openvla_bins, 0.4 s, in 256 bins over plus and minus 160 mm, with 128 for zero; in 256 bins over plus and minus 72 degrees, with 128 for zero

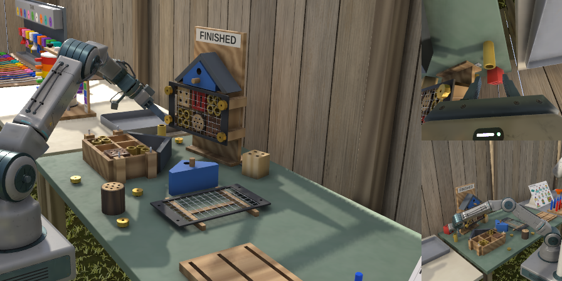R -174 -89 1906, 66 63 41, -28 -29 91, 48. Base. Camera 597, 3 -95 -30

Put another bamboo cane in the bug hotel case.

128 137 129 128 128 128 111 128 128 128
